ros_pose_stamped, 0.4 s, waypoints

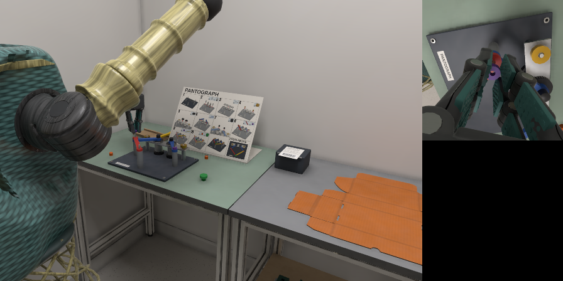R 620 37 136, -1 -1 -100, 84 -54 0, 13. Base. Camera -447 -785 563, 86 37 -34, 41 -91 3
pose: {position: {x: 0.6203, y: 0.0367, z: 0.1356}, orientation: {x: 0.878, y: 0.479, z: -0.007, w: 0.002}}
gripper: {position: 0.0130}
base: {forward: 0.0000, left: 0.0000, turn_left: 0.000}

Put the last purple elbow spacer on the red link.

pose: {position: {x: 0.6221, y: 0.0375, z: 0.1256}, orientation: {x: 0.876, y: 0.483, z: -0.001, w: 0.001}}
gripper: {position: 0.0001}
base: {forward: -0.0001, left: 0.0001, turn_left: 0.000}
